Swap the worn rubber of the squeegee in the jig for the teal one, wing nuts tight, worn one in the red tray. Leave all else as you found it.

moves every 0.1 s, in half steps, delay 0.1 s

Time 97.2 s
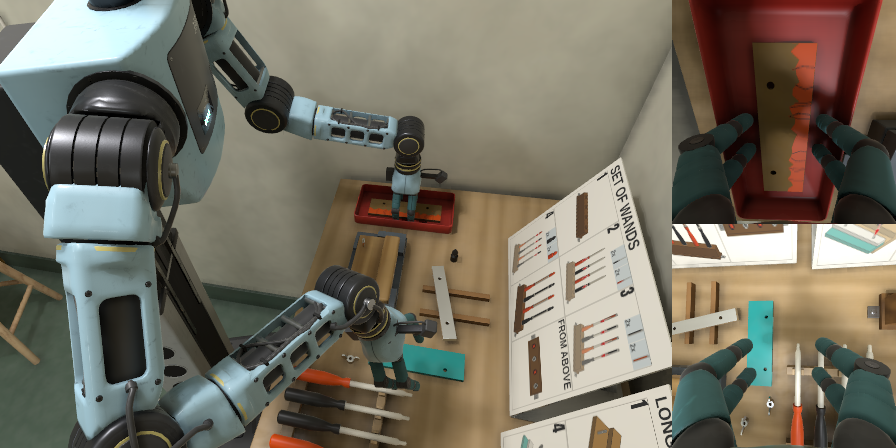C547 R516680339540592501480510403065t518460631i519540631m481540631r481460631e440615286 L528706454500600502478502402066t519541631i519459631m481459631r481541631e454631461

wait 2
R499512519503500499500 L497470501
R502526539504498500500 L499442502499502497500
R503546562509498499500 L499422502498506488500
R504556571509498499500 L499420502496514479500
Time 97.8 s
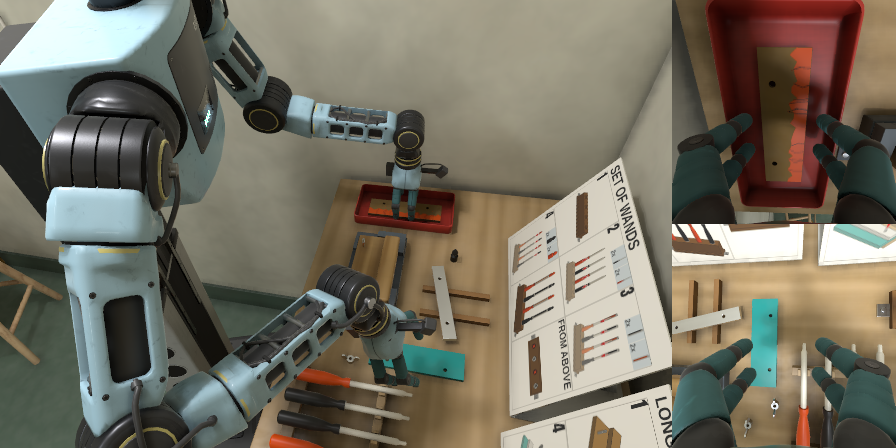C547 R516684344540592503480512403065t518460631i519540631m481540631r481460631e440619290 L528698454502600502477502403066t519541631i519459631m481459631r481541631e452632463

R504556560509498499500 L514416501494520467500
R500546539507498499500e489532545 L536412501491526458500
R499530519e484520530 L566420501491530451500
L584434499495530448500
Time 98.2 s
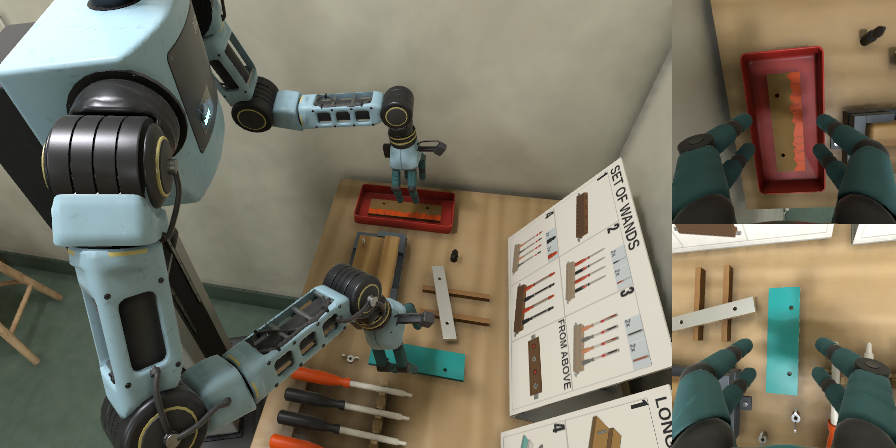C547 R517692352540591508481516403065t518460631i519540631m481540631r481460631e439625298 L534684454524597496465504407066t519541631i519459631m481459631r481541631e445633467

R499506502 L580454499496524455500
L562468501498518467500
L536482501499510480500
hold
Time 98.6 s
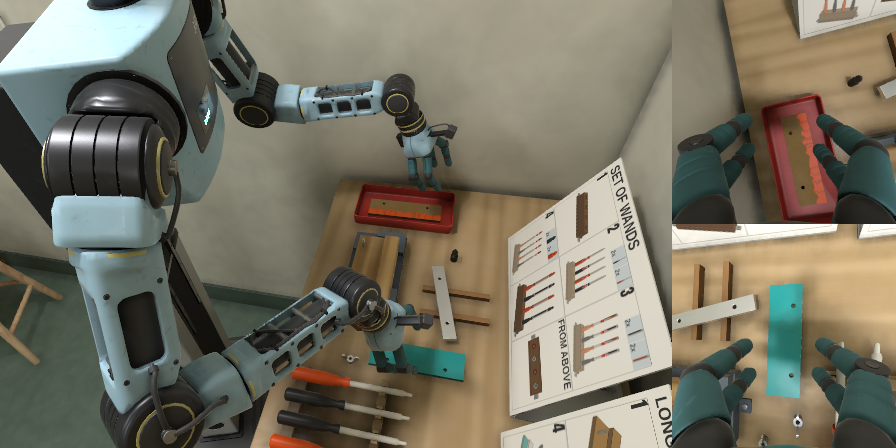C547 R517693352540591508481517403065t518460631i519540631m481540631r481460631e439626299 L546678454542590490455511411066t519541631i519459631m481459631r481541631e447632469

hold
L500498500
hold
hold
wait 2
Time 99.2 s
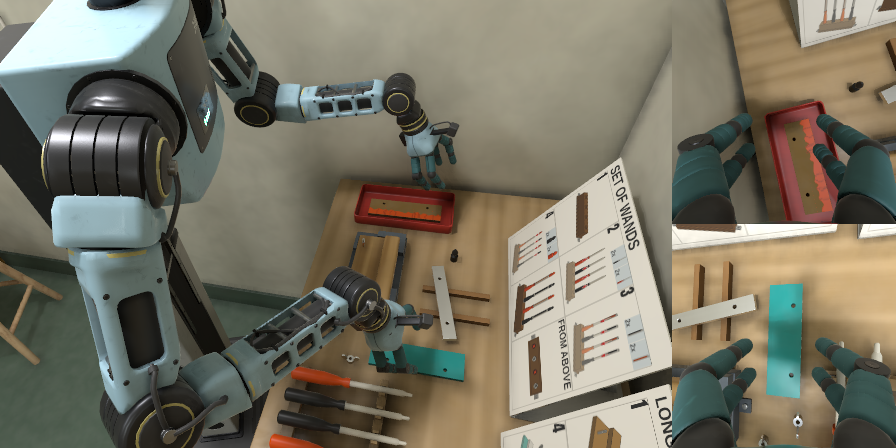C547 R517693352540591508481517403065t518460631i519540631m481540631r481460631e439626299 L547678454544589490455512411066t519541631i519459631m481459631r481541631e447632469

hold
R508504501497500512500
R518508503496500526500
R532514506491500544500
R538518508489500554500
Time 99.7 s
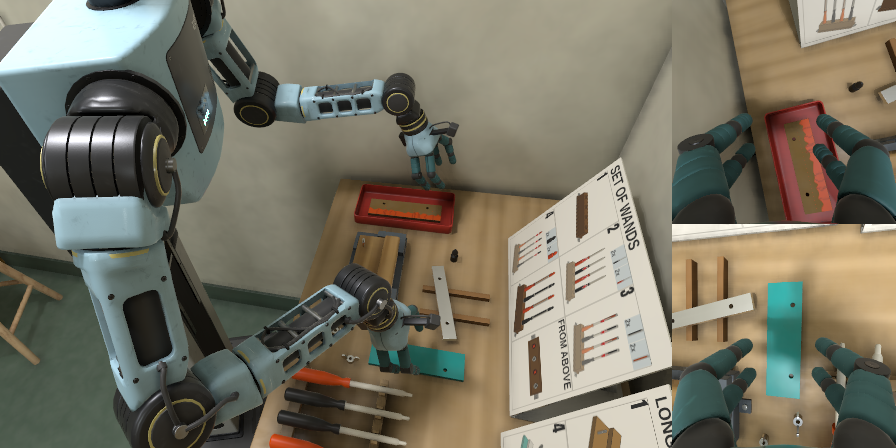C547 R519695352529596506479512403065t518460631i519540631m481540631r481460631e445628302 L547678454544589490455512411066t519541631i519459631m481459631r481541631e447632469

R531526508489500554500
R520534508490500546500
R509540504495500528500
R501540503
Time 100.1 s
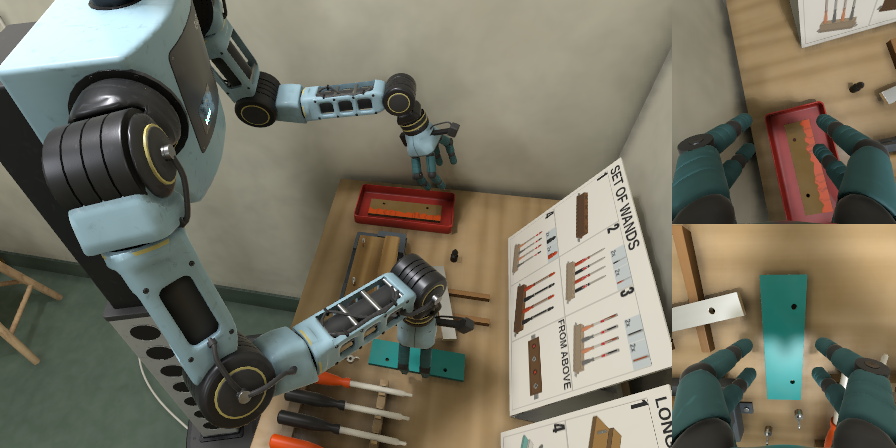C547 R524701353502600501478501403065t518460631i519540631m481540631r481460631e459630313 L547678454544589490455512411066t519541631i519459631m481459631r481541631e447632469

R498534499
R496528499
R498520499
R497514501
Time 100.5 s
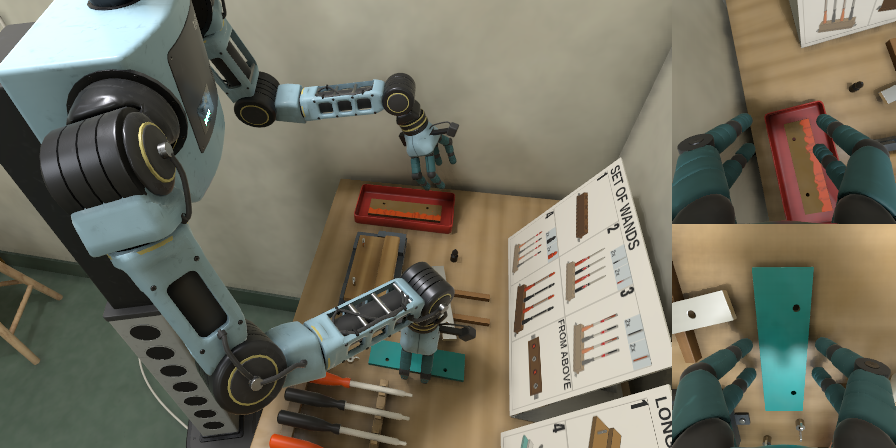C547 R523706353500600501478501403065t518460631i519540631m481540631r481460631e460630315 L547678454544589490455512411066t519541631i519459631m481459631r481541631e447632469

hold
R498504499t500506500i500494500m500494500r500506500
R498502499500500500500t500512500i500488500m500488500r500512500
Rt500508500i500492500m500492500r500508500
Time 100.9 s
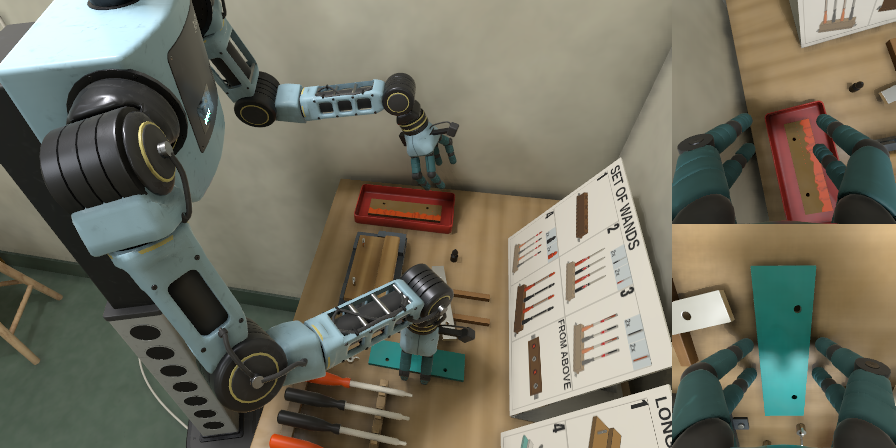C547 R523707353500600500478500403057t518465631i519538631m481538631r481464631e460630315 L547678454544589490455512411066t519541631i519459631m481459631r481541631e447632469

Rt500503500i500493500m500492500r500506500
Rt500504499i500490499m500490499r500508499
Rt500505499i500488498m500488498r500510498
Rt500508499i500486498m500486498r500513498
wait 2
R498492499
R498478499
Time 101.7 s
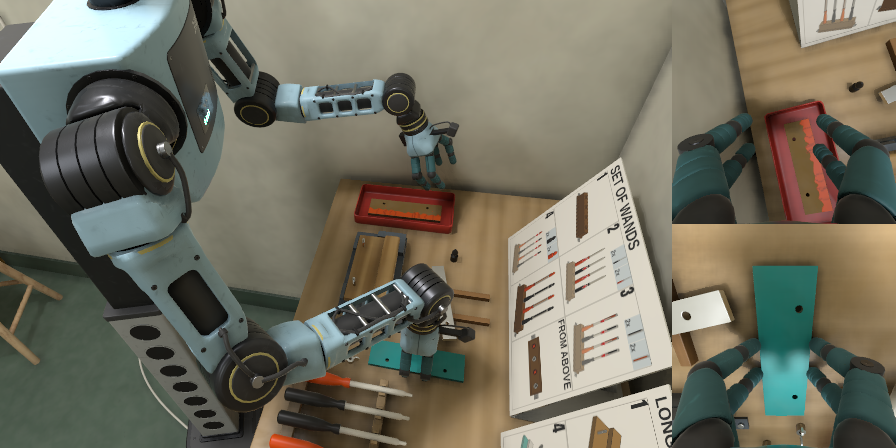C547 R523707353500600500478500403049t518468631i519534631m481533631r481468631e460630315 L547678454544589490455512411066t519541631i519459631m481459631r481541631e447632469

R498452499e501492481
R498432499e503490475
R497418501
R497420501
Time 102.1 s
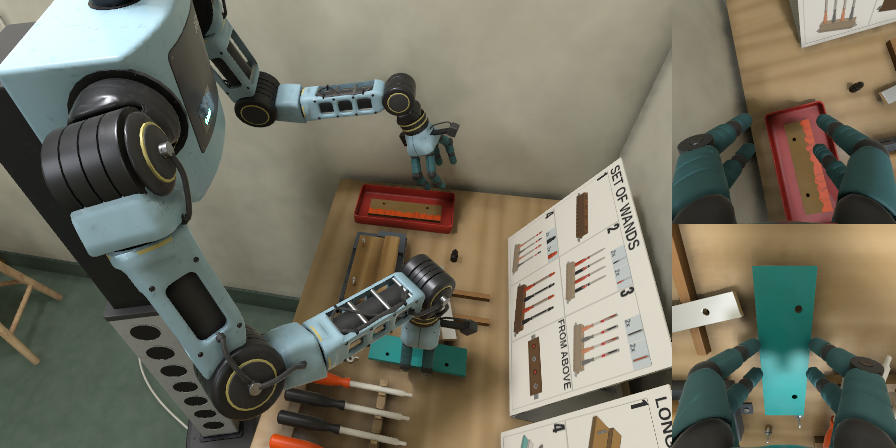C547 R523697353500600501478501403049t518468631i519533631m481533631r481468631e460629312 L547678454544589490455512411066t519541631i519459631m481459631r481541631e447632469

R498442499
R498468499
hold
hold
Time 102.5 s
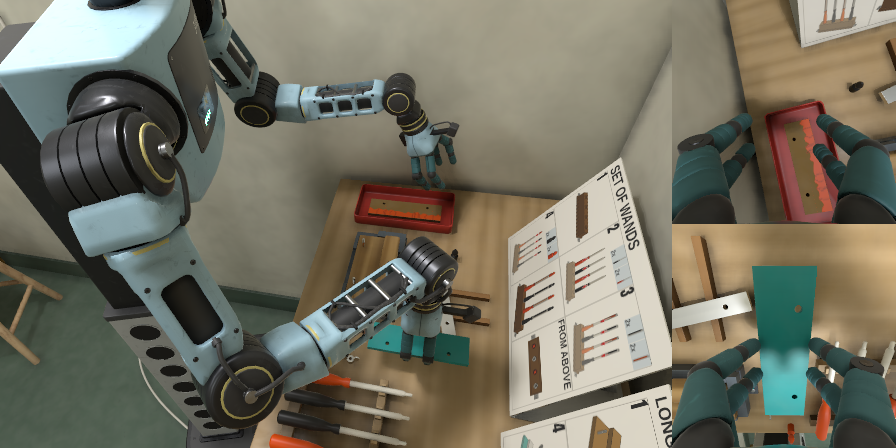C547 R523690353500600501478501403049t518468631i519533631m481533631r481468631e460628310 L547678454544589490455512411066t519541631i519459631m481459631r481541631e447632469

hold
R493496523500480500500
R484496550500456500500
R476496583500428500500
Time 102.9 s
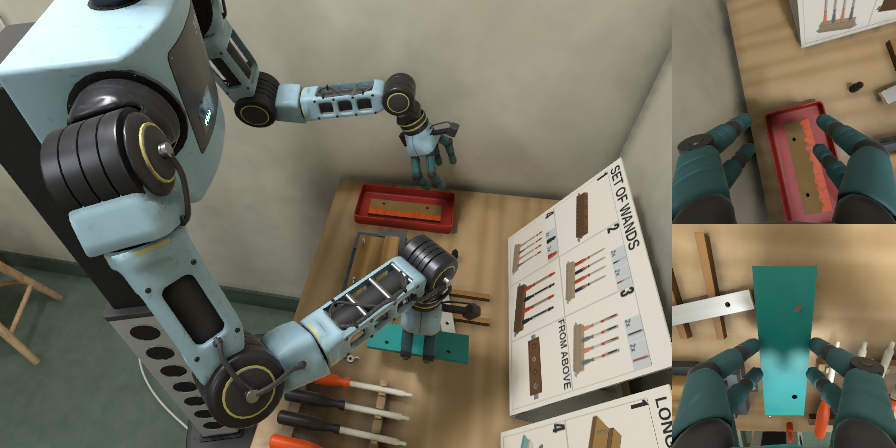C547 R523690356500600500487500401049t518468631i519533631m481533631r481468631e461628311 L547678454544589490455512411066t519541631i519459631m481459631r481541631e447632469

R469496606500410500500
R464496617500398500500
R463496621500394500500e545496550
R463496621500392500500e545494555
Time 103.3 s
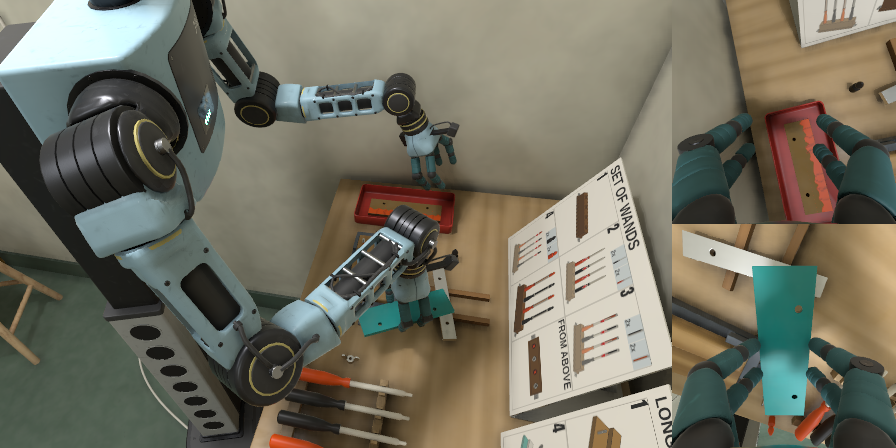C547 R517690375500600500541500409049t518468631i519533631m481533631r481468631e467629318 L547678454544589490455512411066t519541631i519459631m481459631r481541631e447632469

R463498621502392501500e547492562
R462498623502392501500e543490571
R462496616502398501500
R470496596503416499500
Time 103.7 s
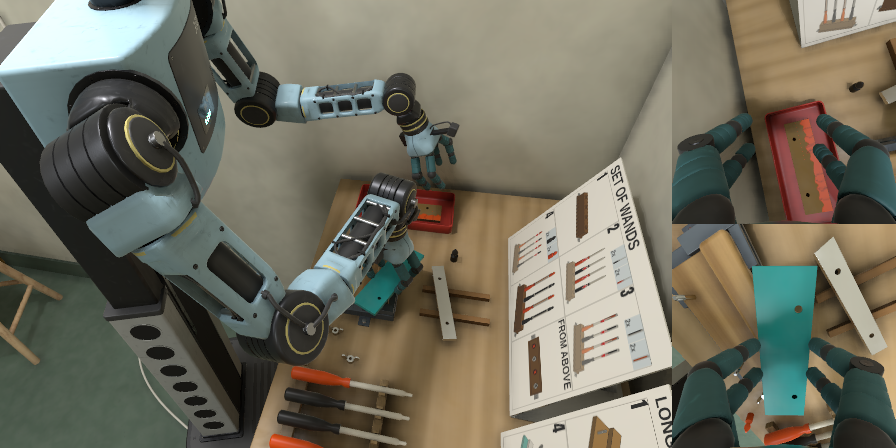C547 R512690395500600499587500451049t518468631i519533631m481533631r481468631e474627329 L547678454544589490455512411066t519541631i519459631m481459631r481541631e447632469

R477496568503440499500
R487496538502464501500
R491498518502482501500
R496498505
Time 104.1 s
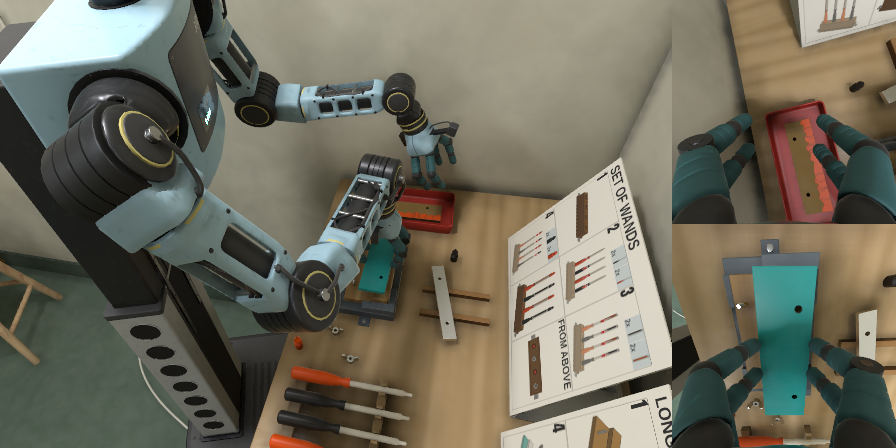C547 R509689404500600500597500477049t518468631i519533631m481533631r481468631e477626336 L547678454544589490455512411066t519541631i519459631m481459631r481541631e447632469

hold
hold
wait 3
R481500503
R463500507
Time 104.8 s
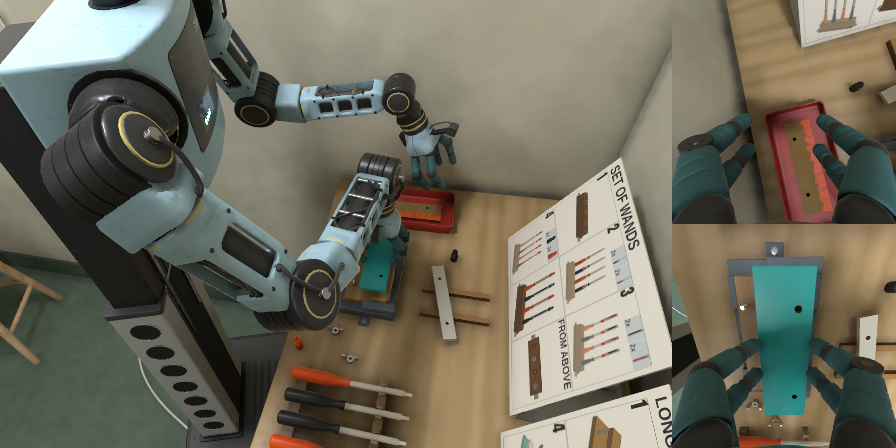C547 R509689405500600500597500477049t518468631i519533631m481533631r481468631e477626336 L547678454544589490455512411066t519541631i519459631m481459631r481541631e447632469

R439502512500498500500
R428504514
R433506512
R449508510
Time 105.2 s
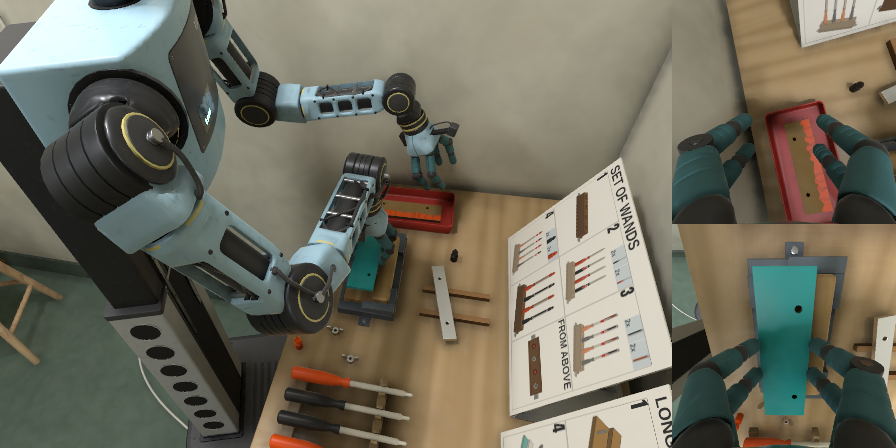C547 R499690407500600500598500478049t518468631i519533631m481533631r481468631e472629335 L547678454544589490455512411066t519541631i519459631m481459631r481541631e447632469

R472506506
hold
hold
hold
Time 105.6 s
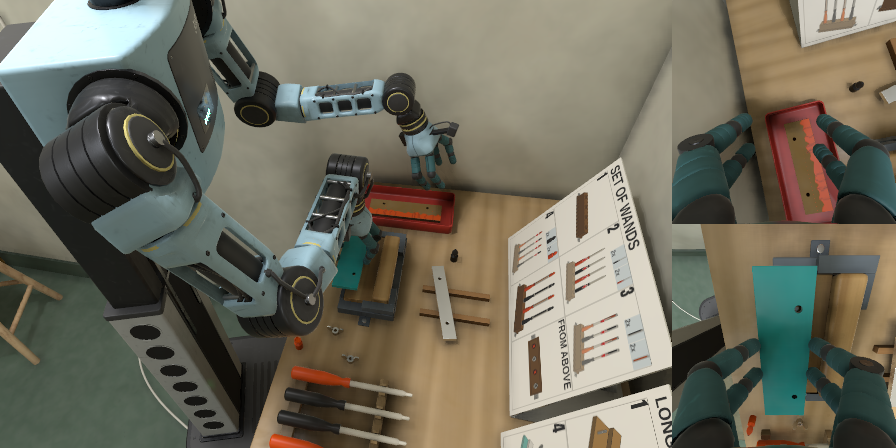C547 R495691408500600500598500478049t518468631i519533631m481533631r481468631e471629336 L547678454544589490455512411066t519541631i519459631m481459631r481541631e447632469

hold
R497500497
R497502497
R497506497
R499510497
R499512497
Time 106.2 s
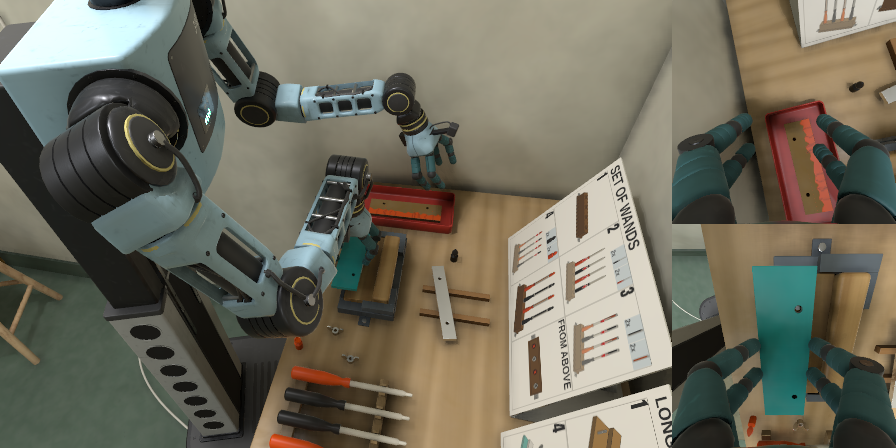C547 R494692408500600500598501478049t518468631i519533631m481533631r481468631e471629336 L547678454544589490455512411066t519541631i519459631m481459631r481541631e447632469

R498512499
R498512499
R498514499
R499514497
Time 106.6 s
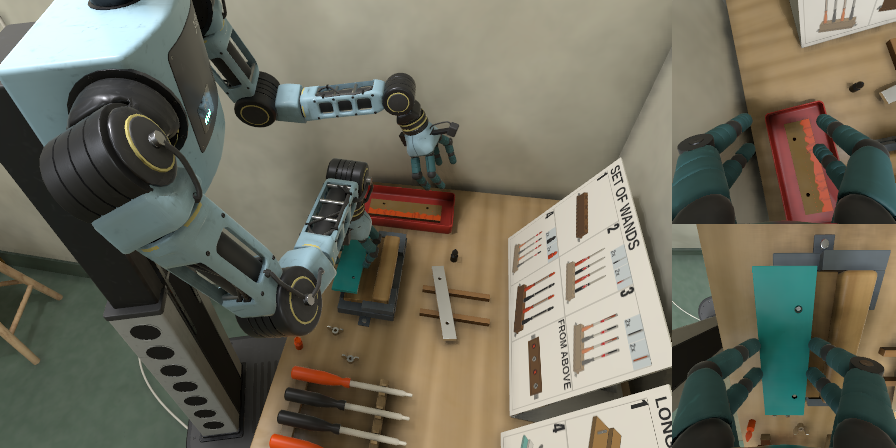C547 R494694408499600500598501478049t518468631i519533631m481533631r481468631e470630336 L547678454544589490455512411066t519541631i519459631m481459631r481541631e447632469

R499514497
R498512499
R498512499
R498512499
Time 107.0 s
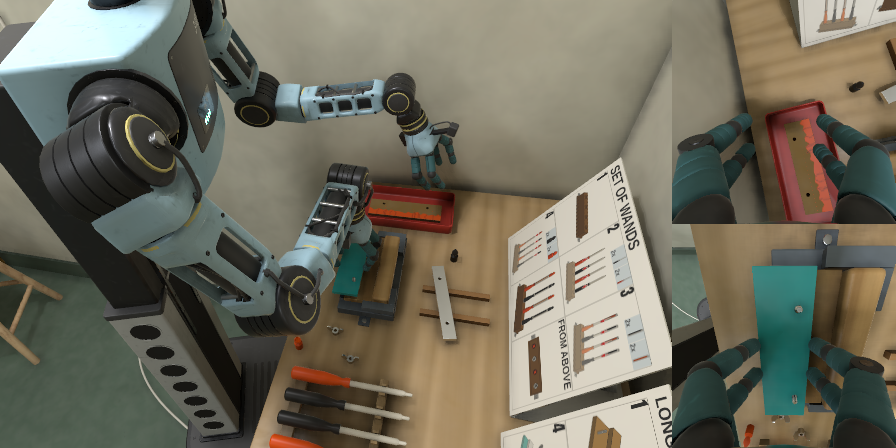C547 R494697408499600500598500478049t518468631i519533631m481533631r481468631e470630337 L547678454544589490455512411066t519541631i519459631m481459631r481541631e447632469

R498510499
hold
hold
hold
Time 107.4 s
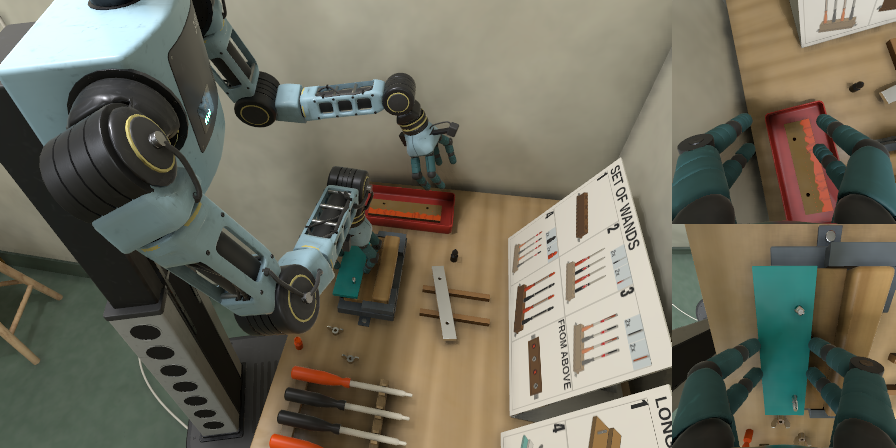C547 R494699408500600500598500478049t518468631i519533631m481533631r481468631e469630337 L547678454544589490455512411066t519541631i519459631m481459631r481541631e447632469

Rt500506499i500491499m500491499r500509498
Rt500502500i500497500m500497500r500503500
Rt500499500i500501500m500501500r500499500
Rt500497500i500503500m500503500r500497500
Rt500495500i500505500m500505500r500495500
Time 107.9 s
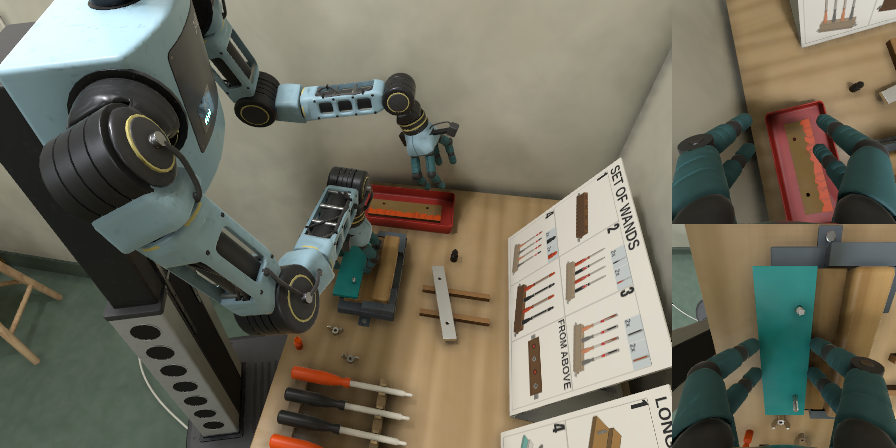C547 R494698408500600500598500478053t518467631i519535631m481535631r481466631e469630337 L547678454544589490455512411066t519541631i519459631m481459631r481541631e447632469

Rt500493500i500507500m500507500r500493500
Ri500504500m500504500
Rr500497500
hold
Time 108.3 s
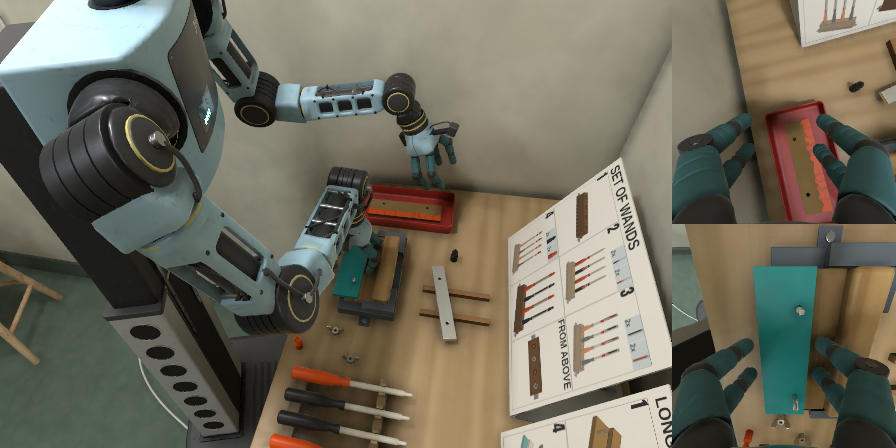C547 R494698408500600500598500478064t518460631i519540631m481540631r481460631e469630337 L547678454544589490455512411066t519541631i519459631m481459631r481541631e447632469

hold
R499494497
R499470497e512494492
R500444496t500506500i500494500m500494500r500506500
R511438489502498494500t500512500i500488500m500488500r500512500
R529448477504494489500t500512500i500488500m500488500r500512500
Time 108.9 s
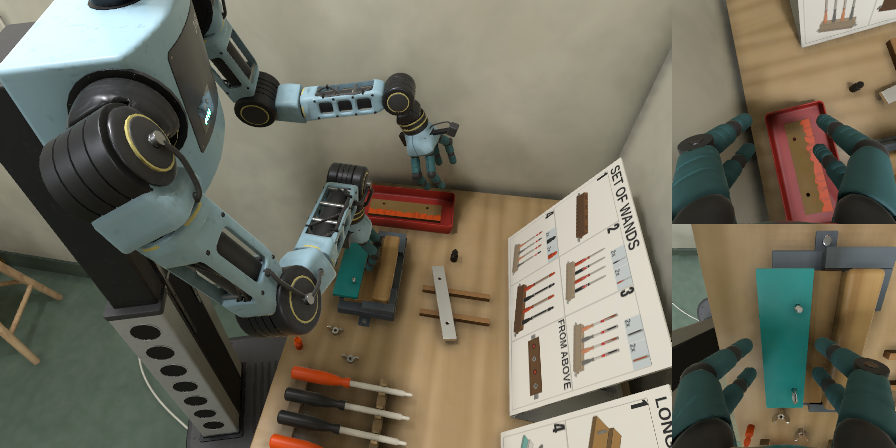C547 R495693408500600500598500478059t518463631i519538631m481538631r481462631e471629335 L547678454544589490455512411066t519541631i519459631m481459631r481541631e447632469

R555468459507490481500t500501500i500498500m500498500r500502500
R576484444510488476500t500505499i500492498m500492498r500508498
R591494435511488472500t500502500i500497500m500497500r500503500
R595498430512488470500t500506499i500492499m500492499r500508499
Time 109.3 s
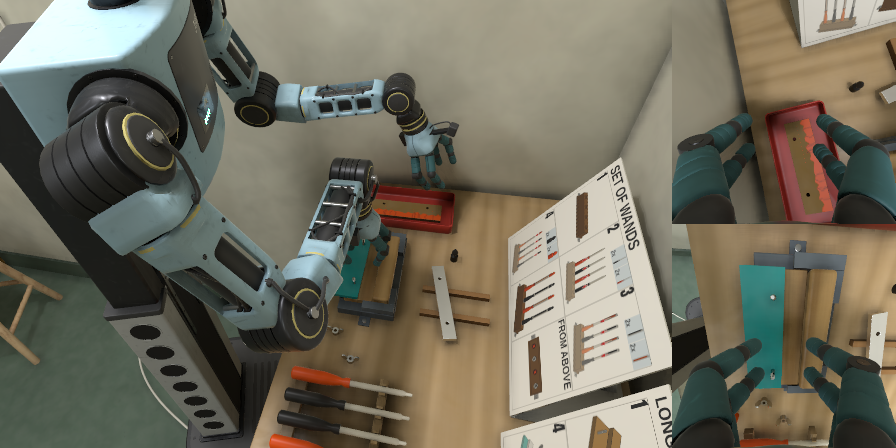C547 R504688401510599505598491483042t518471631i519529631m481528631r481472631e473627325 L547678454544589490455512411066t519541631i519459631m481459631r481541631e447632469

R597500429512488470500t500502501i500499501m500499501r500501501
R595500430510486470500t500503499i500496499m500496499r500504499e508472430
R596502431510488470500t500500501i500501500m500501500r500499500e506470436
R591504433510488470500i500501500m500501500r500499500
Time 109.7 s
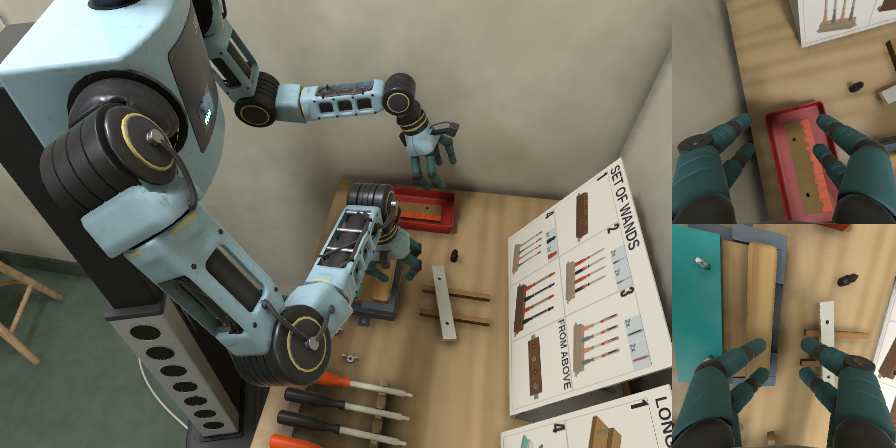C547 R521688390526596513596475489034t518475631i519525631m481524631r481476631e474623313 L547678454544589490455512411066t519541631i519459631m481459631r481541631e447632469

R573510447508490475500
R547514463506492481500
R523514481503496488500
R509510493
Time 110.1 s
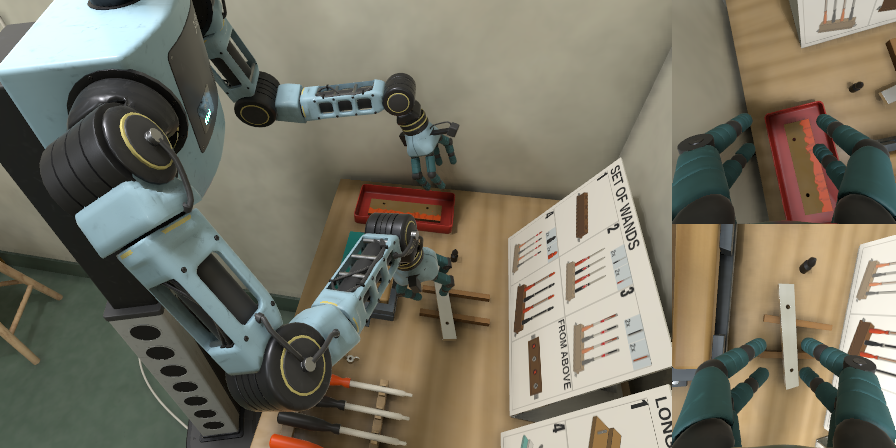C547 R533690381538591519592463493036t518474632i519526631m481525631r481475631e474620307 L547678454544589490455512411066t519541631i519459631m481459631r481541631e447632469

hold
R498502499501500498500
hold
hold
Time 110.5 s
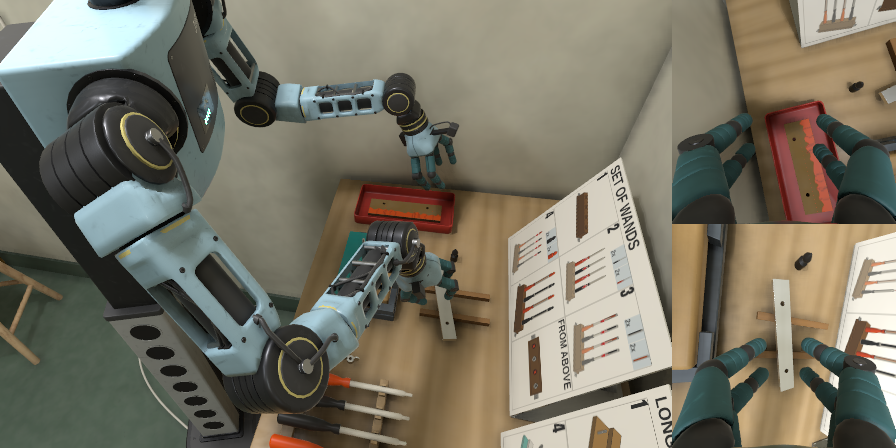C547 R534691381540590519592461494036t518474632i519526631m481525631r481475631e473620307 L547678454544589490455512411066t519541631i519459631m481459631r481541631e447632469

hold
hold
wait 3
R505504504494500509500
R514510508490500520500
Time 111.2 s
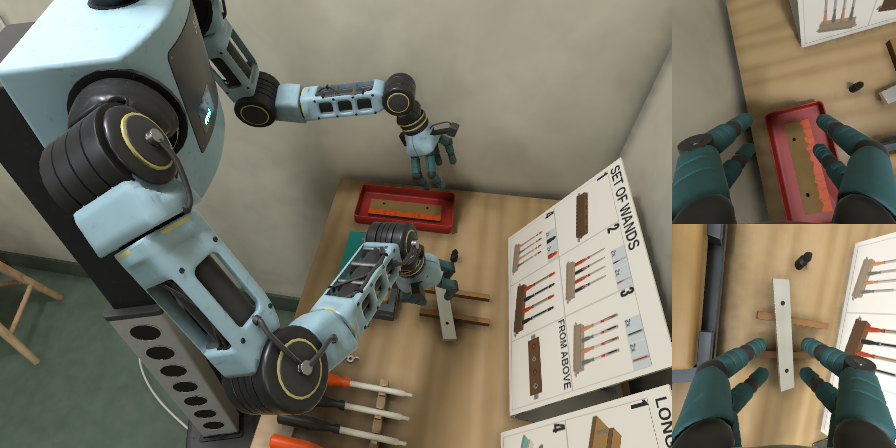C547 R534691381539590519592461494036t518474632i519526631m481525631r481475631e474620308 L547678454544589490455512411066t519541631i519459631m481459631r481541631e447632469

R525518512483500532500
R530524516480498539500
R532528517478498545500
R528530517478498545500
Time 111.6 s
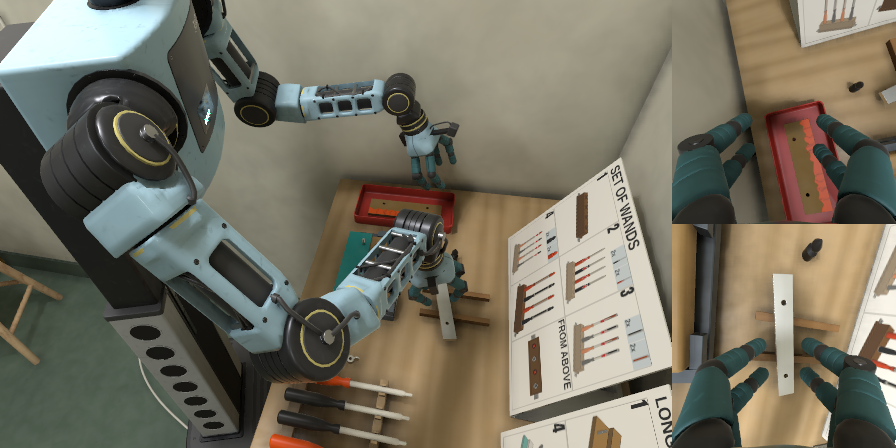C547 R539695383519598509598481497036t518474632i519526631m481526631r481474631e482619320 L547678454544589490455512411066t519541631i519459631m481459631r481541631e447632469

R519534512483500538500
R508536507487500527500
R501532503492500514500
R498524499
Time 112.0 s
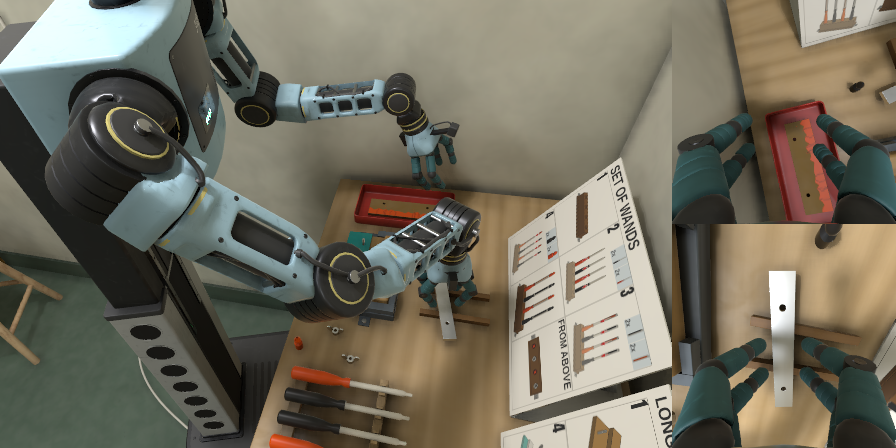C547 R541702384500600500600500499036t518474632i519526631m481526631r481474631e488617336 L547678454544589490455512411066t519541631i519459631m481459631r481541631e446632469

R499516497
R499512497
R499508497500500500500
Rt500507499i500495500m500495500r500505500
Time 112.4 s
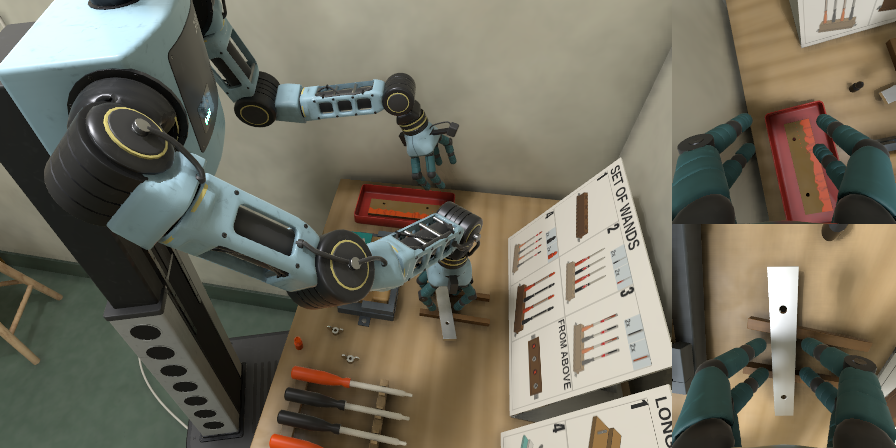C547 R541704384500600500600500499036t518474632i519526631m481526631r481474631e488617339 L547678454544589490455512411066t519541631i519459631m481459631r481541631e446632469

Rt500512499i500489500m500489500r500511500
Rt500506499m500489500
Rt501500500i500490500m500495500r500507500
Rt500502499i500498499r500501499
